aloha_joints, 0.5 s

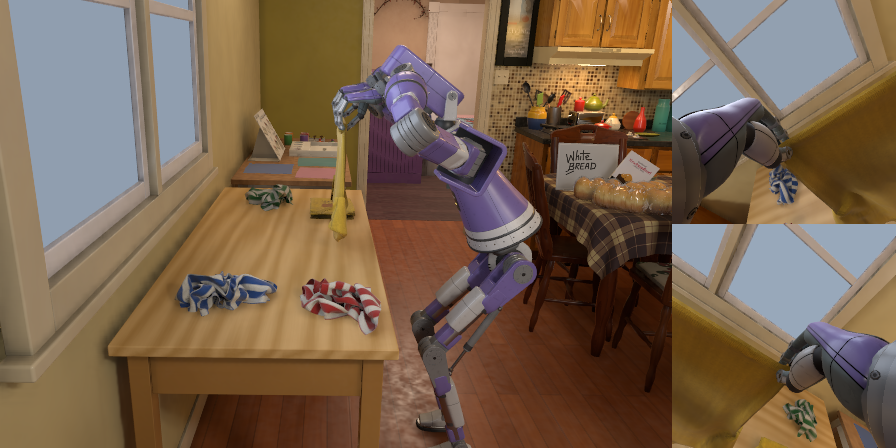R joints 142 51 -60 134 75 -106 75, 427 -142 1230, 36 0 -93, 93 0 36, 0, tips 16 44 121, 21 59 125, 4 58 124, -13 55 122. L joints 144 51 -62 134 76 -104 76, 425 139 1229, 37 0 -93, -93 0 -37, 1, tips 16 -42 122, 21 -58 125, 4 -58 124, -12 -54 122. Torso joints 392. Base. Camera 487 1797 1450, -2 -95 -30, -100 2 2
[2.512, 0.896, -1.075, 2.346, 1.320, -1.824, 1.329, 0.01, 0.016, -0.042, 0.122, 0.021, -0.058, 0.125, 0.004, -0.058, 0.124, -0.012, -0.054, 0.122, 2.479, 0.886, -1.039, 2.331, 1.314, -1.852, 1.308, 0.00, 0.016, 0.044, 0.121, 0.021, 0.059, 0.125, 0.004, 0.058, 0.124, -0.013, 0.055, 0.122, 0.392, 0.000, 0.000, 0.000]

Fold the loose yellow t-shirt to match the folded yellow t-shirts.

[2.432, 0.909, -1.128, 2.349, 1.225, -1.765, 1.320, 0.00, 0.017, -0.052, 0.118, 0.020, -0.049, 0.122, 0.004, -0.056, 0.123, -0.012, -0.054, 0.122, 2.456, 0.924, -1.155, 2.350, 1.233, -1.749, 1.315, 0.00, 0.017, 0.051, 0.118, 0.020, 0.051, 0.122, 0.004, 0.057, 0.124, -0.013, 0.055, 0.122, 0.393, 0.000, 0.000, 0.000]
